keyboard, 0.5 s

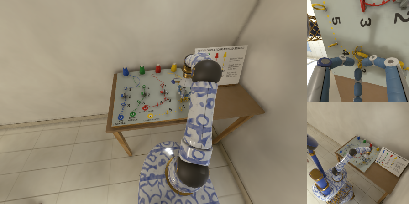R 219 604 532, -2 95 -32, 45 29 84, 20, tips 0 -18 133, 15 9 132, -16 10 132. Base. Head -6 51. Camera 1426, 0 78 62, 100 0 0

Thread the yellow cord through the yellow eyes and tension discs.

> d4 f4 w6 k6 q18 j8
